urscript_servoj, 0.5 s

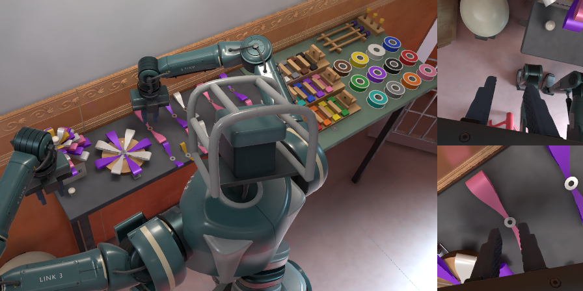R joints 109 19 -116 85 -70 74 -101, 503 -78 829, 0 0 -100, -35 -94 0, 22. L joints 131 73 -109 123 -69 100 -133, 340 305 949, 1 0 -100, -6 -100 0, 35. Torso joints 253. Base. Camera -297 422 1943, 42 -44 -79, -61 -78 11
servoj([1.8954, 0.3382, -2.0168, 1.4771, -1.2188, 1.2831, -1.7631]) # right
rq_move(204) # right
servoj([2.2859, 1.2716, -1.9035, 2.1512, -1.2095, 1.7483, -2.3185]) # left
rq_move(175) # left
set_torso([0.253])
set_base([0.000, 0.000, 0.0000])

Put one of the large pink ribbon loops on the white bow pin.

servoj([1.8571, 0.3325, -2.0318, 1.4763, -1.2476, 1.2463, -1.7543]) # right
servoj([2.2853, 1.2705, -1.9040, 2.1504, -1.2098, 1.7480, -2.3188]) # left
